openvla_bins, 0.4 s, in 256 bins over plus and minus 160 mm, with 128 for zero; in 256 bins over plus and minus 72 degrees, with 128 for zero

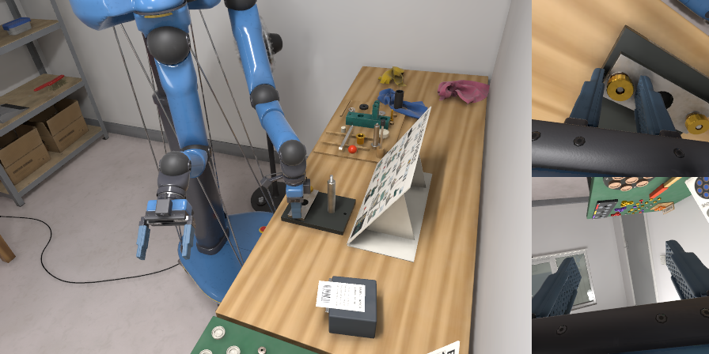R -230 172 922, -2 89 -45, 99 -4 -11, 94. L 99 104 1304, 11 77 63, 8 -63 77, 35. Base. Camera 1717, -10 -78 -61

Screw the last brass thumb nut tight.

128 128 128 128 128 128 255 129 129 127 119 64 76 96 128 128 128
